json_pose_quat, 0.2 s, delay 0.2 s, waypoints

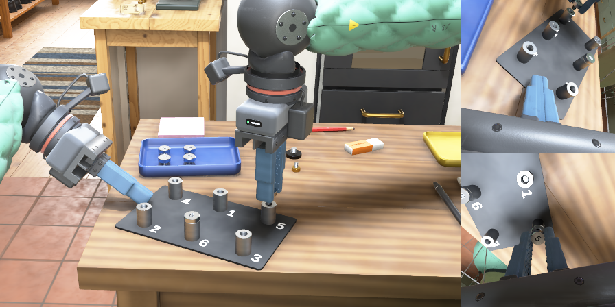R 664 -223 873, 0 0 -100, 36 -93 0, 17. L 803 -128 838, -66 -48 -58, -71 64 28, 0. Camera 234 258 1227, 65 -62 -43, -69 -73 1
{"right": {"position": [0.664, -0.223, 0.873], "rotation": [0.001, 0.983, 0.181, 0.000], "gripper": 0.017}, "left": {"position": [0.803, -0.128, 0.838], "rotation": [0.453, 0.418, -0.785, 0.063], "gripper": 0.000}}

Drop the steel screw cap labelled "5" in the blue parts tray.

{"right": {"position": [0.664, -0.223, 0.876], "rotation": [0.001, 0.984, 0.180, 0.000], "gripper": 0.001}, "left": {"position": [0.803, -0.128, 0.834], "rotation": [0.449, 0.414, -0.790, 0.064]}}
